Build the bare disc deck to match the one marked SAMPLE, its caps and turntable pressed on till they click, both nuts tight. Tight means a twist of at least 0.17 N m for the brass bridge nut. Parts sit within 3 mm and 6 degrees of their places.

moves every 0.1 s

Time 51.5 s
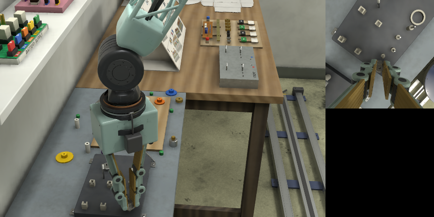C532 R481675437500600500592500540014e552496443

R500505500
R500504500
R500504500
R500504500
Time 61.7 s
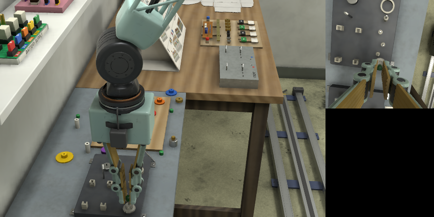C532 R481671437500600500599500489011e555495443

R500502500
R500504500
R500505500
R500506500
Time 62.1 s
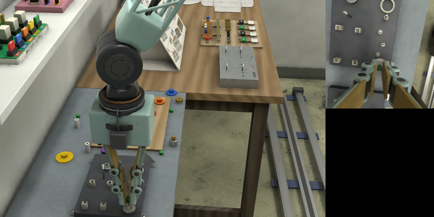C532 R481673437500600500599500489011e554495443

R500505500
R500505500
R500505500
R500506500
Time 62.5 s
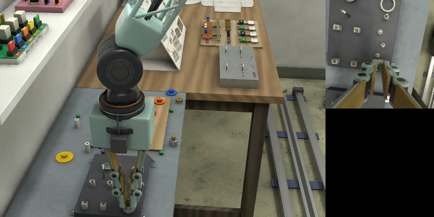C532 R481675437500600500599500489011e552496443

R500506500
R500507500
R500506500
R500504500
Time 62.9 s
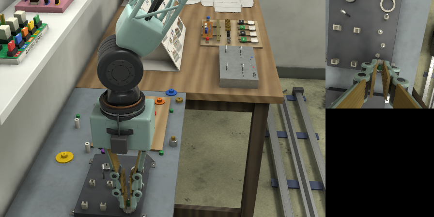C532 R481675437500600500599500489011e552496443

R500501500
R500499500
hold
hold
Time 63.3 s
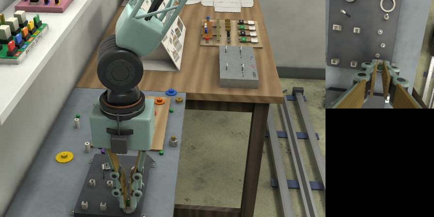C532 R481675437500600500599500489011e552496443

R500499500500500500510
R500499500500500500509
hold
hold
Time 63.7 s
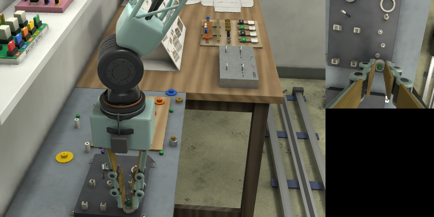C532 R481675437500600500599500489020e553496443

R500496500
R500489500
R501482504
R501480510
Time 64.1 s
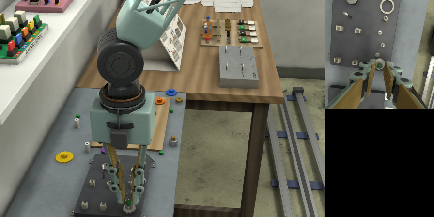C532 R481670437500600500599500489020e555494444

R503484525
R506491543
R508497557
R509498562
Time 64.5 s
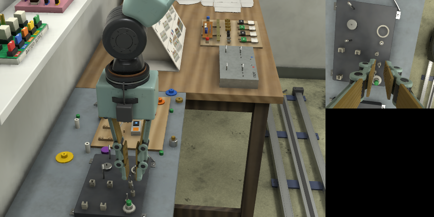C532 R484666454500600500599500489020e560491453

R510498563501500500505
R510497564
R510497564
R509498564
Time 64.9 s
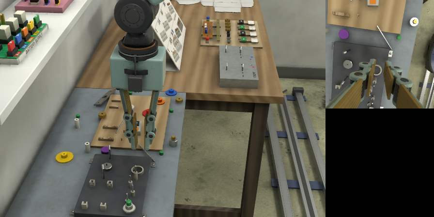C532 R488664481499600498599501489020e563489469

R509500563
R509503561
R509505561
R509507562
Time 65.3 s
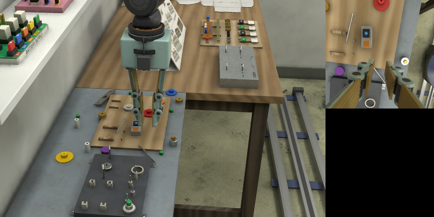C532 R491665504499600498599500489025e565491483

R509508564
R509509564
R509508563
R509508564
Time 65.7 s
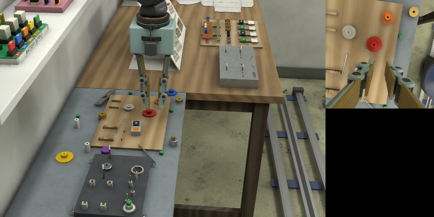C532 R495668532500600498599500489025e565495499

R508508561
R508508555
R506507540
R503509522
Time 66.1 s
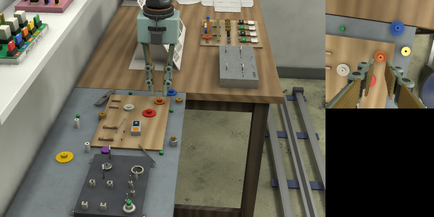C532 R499671558500600498599500489025e565501513

R500510508
R499508502
R500506499
hold
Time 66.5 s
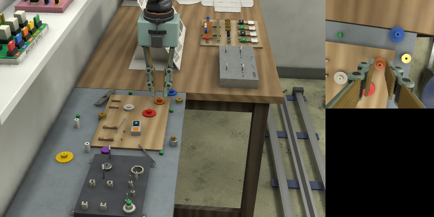C532 R499675560500600500599500489025e564503514

hold
hold
R500505500
R500510500
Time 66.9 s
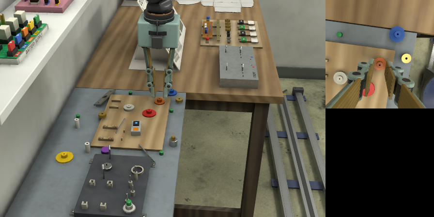C532 R499675560500600501599500489025e564503514

R499513500
R500510500
R500506500
hold
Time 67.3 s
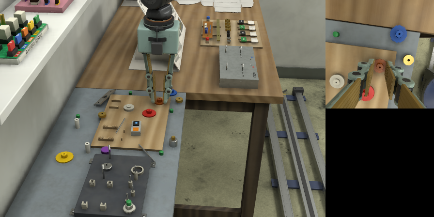C532 R499680560500600500599500489025e561505515

hold
R500500500500500500475
hold
hold
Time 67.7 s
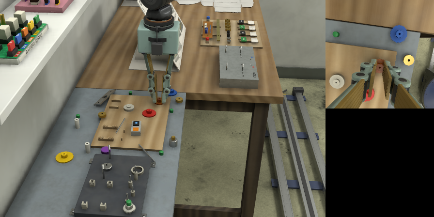C532 R499680560500600500599500489015e561505515

hold
hold
hold
R500493500
R500485499
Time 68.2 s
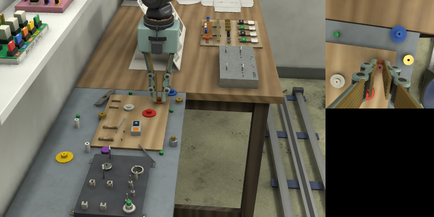C532 R499679560500600500599500489014e562505515

R499476495
R498473489
R496477473499498499500
R493485457499497499500
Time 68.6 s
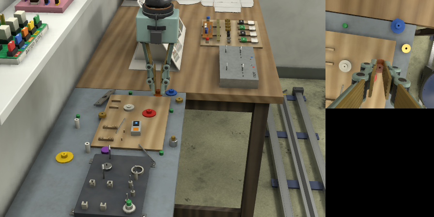C532 R498668552500600500600500491014e566498509

R491489445500496499500
R490488440500496500500
R490488439499496500500
R490488440497496500500
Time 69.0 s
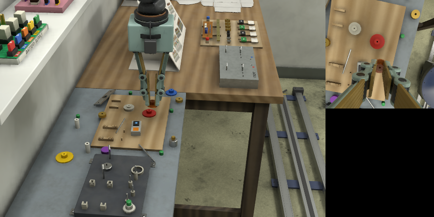C532 R493663526500600503600500496014e567492492

R490488440497496500500
R490489440497496500500
R490493440498496500500
R490497440498496500500
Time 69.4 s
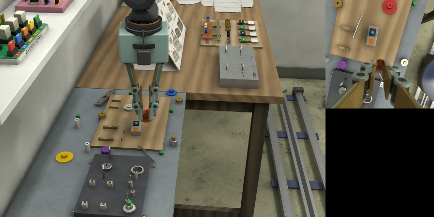C532 R489659500500600503600500502014e567488478

R490502439497496500500
R489506439497496500500
R489509440498496500500
R489509439498496500500
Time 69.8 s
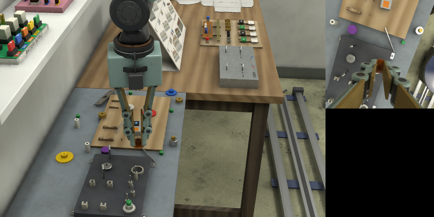C532 R485661474500600503600500508014e564489464

R490509438498496500500
R490509440497496500500
R490508444497496501500
R491507452497497501500
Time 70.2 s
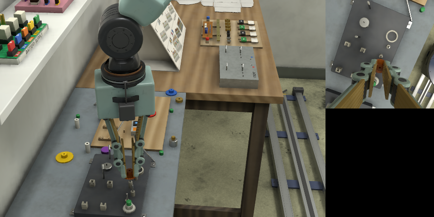C532 R481665449500600503599500514014e559491451

R495508468
R497509485498499500500
R499508495
R499507499
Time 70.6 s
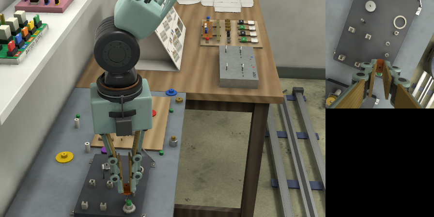C532 R480668442500600501599500515014e556493446

hold
hold
hold
hold
R500501500
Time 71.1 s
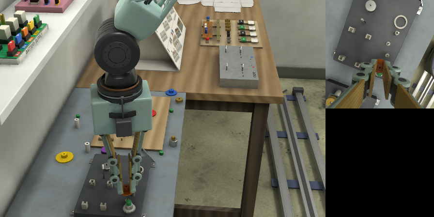C532 R480669443500600501599500515014e556494446

R500502500
R500504501
R501505501
R501505500
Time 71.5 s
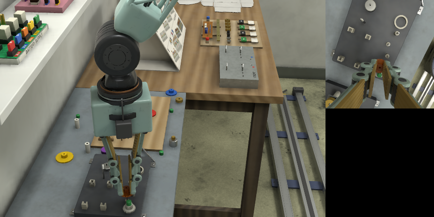C532 R480670443500600501599500515014e555494447

R500505500
R500505501
R500505501
R500505500
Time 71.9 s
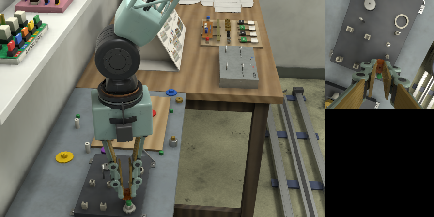C532 R480672443500600501599500515014e553495447

R500505500
R500505500
R500505501
R500506501
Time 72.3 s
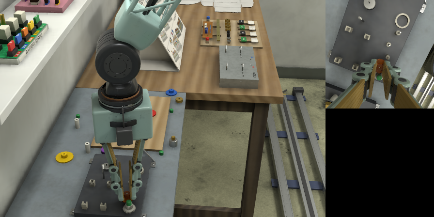C532 R480674443500600501599500515014e552496446

R500505500
R500504500
R500502500
hold
hold
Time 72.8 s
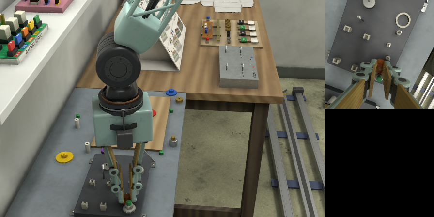C532 R480676443500600501599500515014e551497446

R500500500500500500510
R500500500500500500509
hold
hold
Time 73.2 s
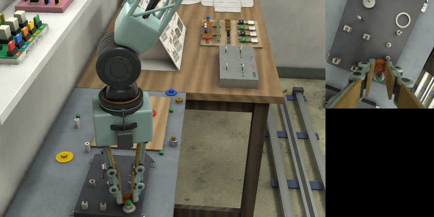C532 R480676443500600501599500515023e551497446

R500496500
R500490500
R501482503
R503477507499499500500
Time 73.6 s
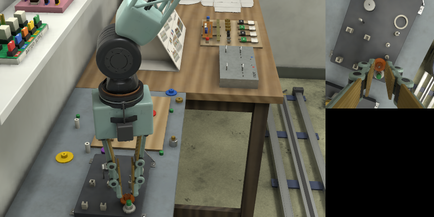C532 R480672443500600501599500515023e554495447

R508477519499497500500
R515481534498495499500
R520485545497493498500
R521487551497492498500
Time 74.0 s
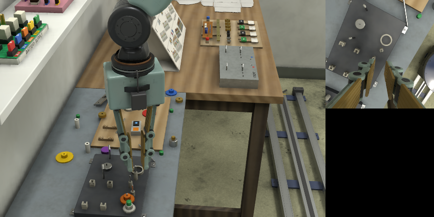C532 R487662459500600497597501524023e562489455

R522495552498492498500
R522506552498493498500
R522517550499493498500
R522522549499492498500
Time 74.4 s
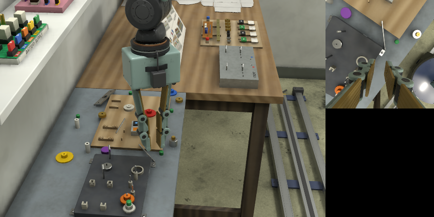C532 R496666481502600492594501535023e566488470

R518521541500493499500
R512518529500496499500
R507516515501498499500
R502518506
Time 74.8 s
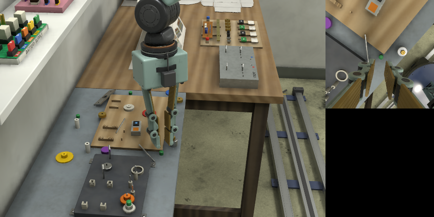C532 R501674492503599490592501540023e563491480

R500515500
R500510499
R500505500
hold
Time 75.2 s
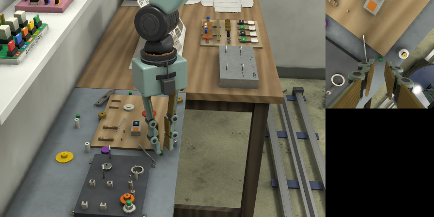C532 R501677492503600492592500540023e559494480

hold
hold
R500505500
R500509500
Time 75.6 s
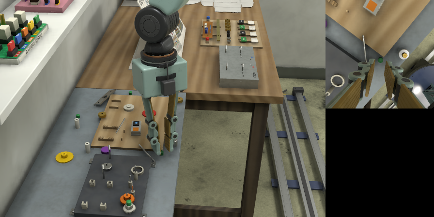C532 R501679492503600492592500540023e559494480

R500512500
R501510499
R500507500
hold
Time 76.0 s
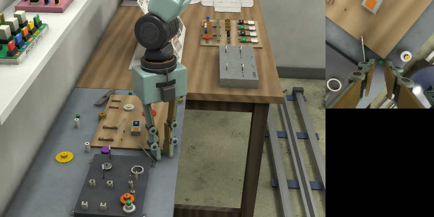C532 R501682492503600492592500540023e556497481

hold
R500500500500500500477
hold
hold
hold
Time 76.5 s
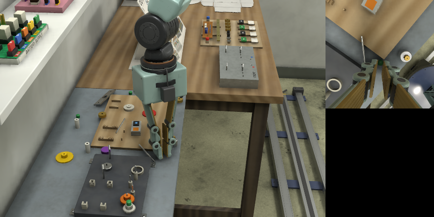C532 R501683492503600492592500540011e556497481

hold
hold
R501492500
R500483499
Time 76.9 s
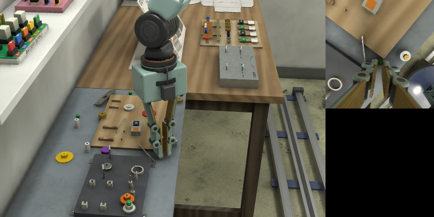C532 R501681492503600492592500540011e557496481

R499472496
R495468489
R490472473500502499500
R482481458500503499500
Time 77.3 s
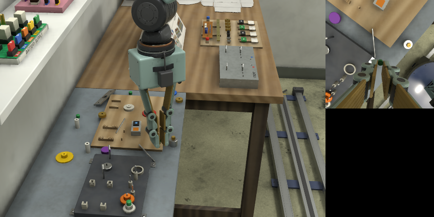C532 R498668484503600493593500538011e564489475

R477487447500504499500
R477489443499504500500
R476495441498504501500
R476501442497504501500
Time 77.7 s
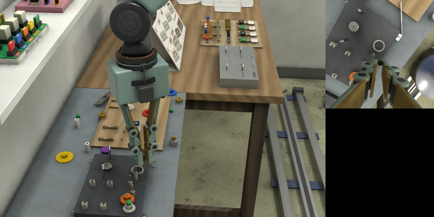C532 R489664463503600494594499533011e562489460

R477505444497504501500
R480506450497504501500
R486507465
R493508482
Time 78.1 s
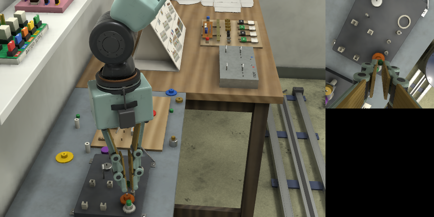C532 R481667441503600494596499528011e556493450

R498508494
R499507499498501501500
hold
hold
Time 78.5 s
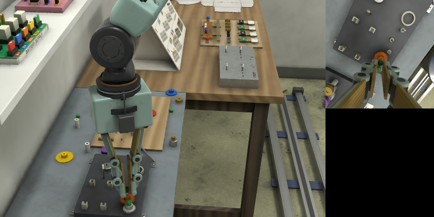C532 R480669441502600491596500527011e554495450

R500500500
hold
R500501500
R501502500
R501504500
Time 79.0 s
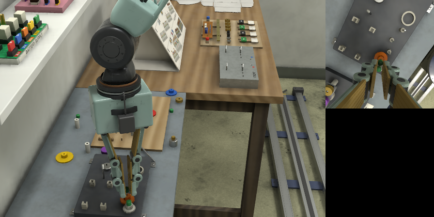C532 R480669441502600491596500527011e554495450

R500505500
R500505500
R500505500
R500506500
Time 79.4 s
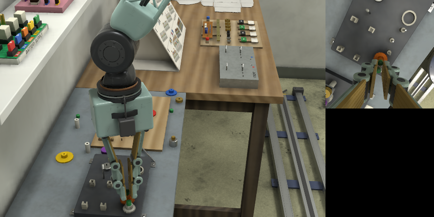C532 R481672441502600491596500528011e553496450

R500506500
R500505500
R500506500
R500507500
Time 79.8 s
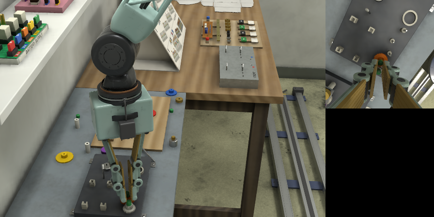C532 R480673441502600492596500527011e552496450

R500506500
R500503500
R500501500
R500499500
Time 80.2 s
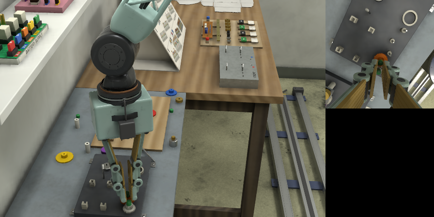C532 R480673441502600491596500528011e552496450

hold
hold
R500499500500500500510
R500499500500500500509
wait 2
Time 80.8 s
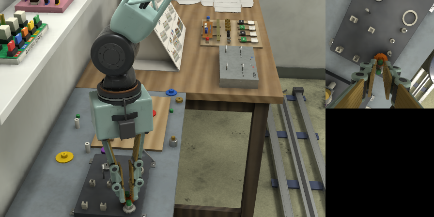C532 R480673441502600491596500528020e552496450

hold
hold
R500496500
R500489500
R501483503
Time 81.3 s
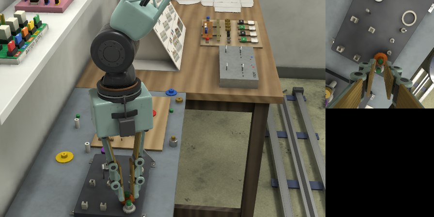C532 R480671441502600491596500527020e554495450

R502481509
R505484523501502500500
R508491540501503500500
R511497552501504499500
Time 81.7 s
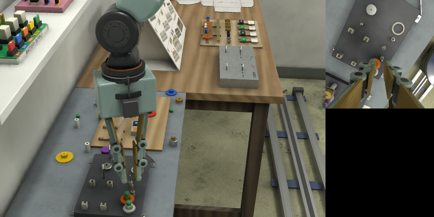C532 R482664450501600492597501525020e559491455

R512499559501505499500
R513499560502505500505
R513499562502505500500
R513499561503505499500
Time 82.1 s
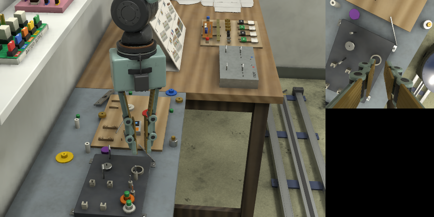C532 R488663476501600492598501518025e563490469

R513499561503505499500
R512499560503505499500
R513500561504505499500
R512502561504505499500
